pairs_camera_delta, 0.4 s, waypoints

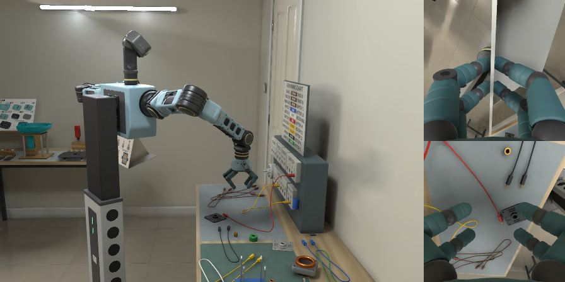R 119 197 1598, -3 96 26, -97 3 -22, 47, tips 19 -32 116, 19 31 115, -19 32 116, -19 -32 116. L -528 -133 2309, -21 98 5, 78 13 62, 0, tips 19 4 129, 19 -8 129, -19 -9 130, -19 3 130. Base. Camera 713, 1 -98 -21

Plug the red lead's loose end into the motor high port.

R: position x=+2 y=+0 z=+6 rotation rx=+1.3 ry=-16.7 rz=-3.5 thumb thumb_x=+0 thumb_y=+1 thumb_z=+1 index index_x=+0 index_y=+0 index_z=+1 middle middle_x=+0 middle_y=+1 middle_z=+0 ring ring_x=+0 ring_y=-1 ring_z=+0 | L: position x=+0 y=-1 z=+0 rotation rx=+0.1 ry=+0.0 rz=+0.1 thumb thumb_x=+0 thumb_y=-17 thumb_z=-10 index index_x=+0 index_y=+34 index_z=-27 middle middle_x=+1 middle_y=+38 middle_z=-32 ring ring_x=+0 ring_y=-33 ring_z=-26 | base forward=+0 left=+0 turn_left=+0.0
